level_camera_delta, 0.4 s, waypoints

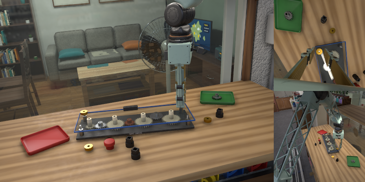R 151 424 963, 0 100 0, -25 0 -97, 44. Base. Camera 495, -3 36 93, 100 7 0

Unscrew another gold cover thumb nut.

R500501500500500500460 B500500500
